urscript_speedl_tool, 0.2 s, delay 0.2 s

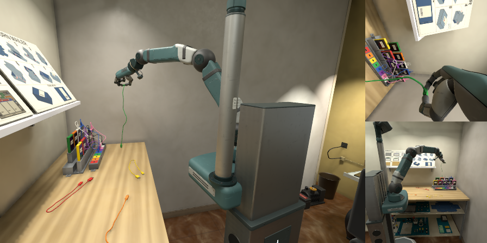R -353 19 1099, -14 73 67, -99 -6 -15, 4, tips 13 33 107, 20 59 108, 7 45 63. Base. Camera 501, 1 20 98, 100 -3 0

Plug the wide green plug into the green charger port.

speedl(in_tool([-0.162, -0.057, 0.153, 0.15, -0.04, 0.25]), a=5)
rq_move(255)
set_thumb([0.000, 0.000, 0.000])
set_index([0.000, 0.000, 0.000])
set_middle([0.000, 0.000, 0.000])
set_base([0.000, 0.000, 0.00])
